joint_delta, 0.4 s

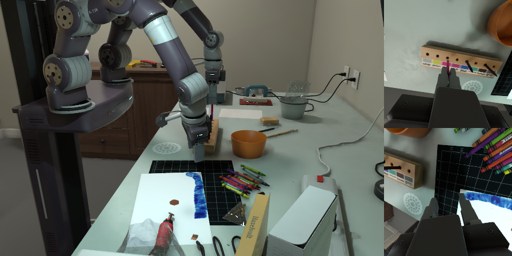R joints 14 23 37 88 34 42 -66, 435 -200 68, -1 38 -92, 41 -84 -35, 48. L joints -11 23 19 94 0 44 11, 461 110 140, 0 0 -100, 0 -100 0, 7. Torso joints 623. Base. Camera 539 -1031 442, -13 93 -34, 99 13 -1

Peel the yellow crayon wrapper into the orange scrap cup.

R485524461497426473740499 L500500500500500500500498 B500500500
